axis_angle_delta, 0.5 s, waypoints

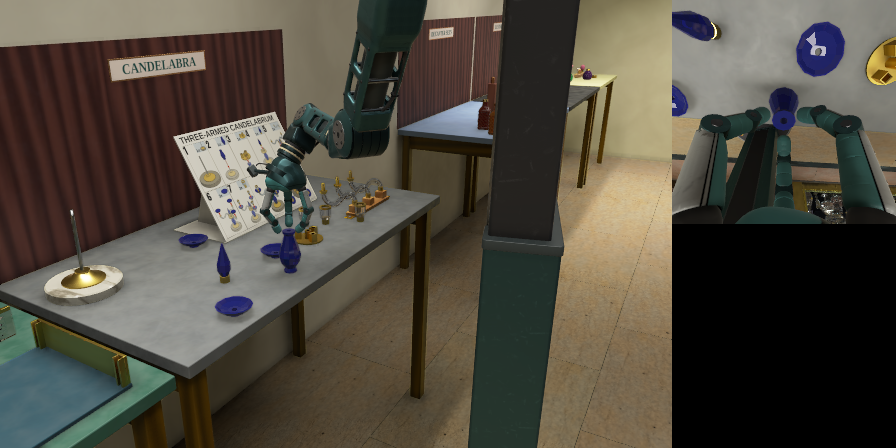R 387 -263 118, 0 0 -100, -64 -77 0, 37, tips 0 -28 152, 23 13 153, -23 13 153. Base. Camera -97 914 587, 28 -89 -35, -96 -29 -2

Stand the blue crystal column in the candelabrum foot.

position: 0.0 0.0 -2.0; rotation: -0.47 -0.85 -0.24 0.1; gripper: 0.8; thumb: 0.0 1.0 0.0; index: -0.9 -0.5 0.0; middle: 0.9 -0.6 0.0
